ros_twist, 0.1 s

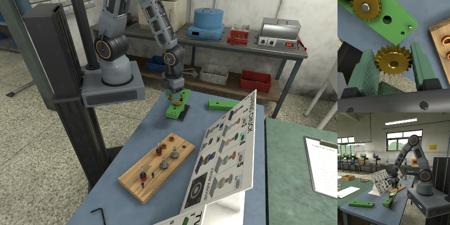R 287 -207 158, -1 0 -100, 29 -96 0, 43. Base. Camera 80 -898 645, 21 75 -63, 97 -26 1

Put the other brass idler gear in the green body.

twist: {linear: {x: 0.135, y: 0.176, z: -0.005}, angular: {x: 0.00, y: 0.00, z: 1.07}}
gripper: {position: 0.033}
cmd_vel: {linear: {x: 0.000, y: 0.000}, angular: {z: 0.00}}
